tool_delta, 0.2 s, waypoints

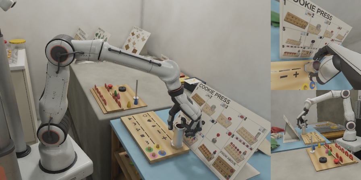R 235 580 810, -19 98 2, 97 19 -17, 58, tips 22 27 176, 34 106 178, 9 106 178, -14 57 94, -30 55 84. Base. Camera 1520, 2 44 90, 100 -6 0

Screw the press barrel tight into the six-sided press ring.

R500500500499495469501t500500500i500499500m500500500r500500500l501500500 B500500500
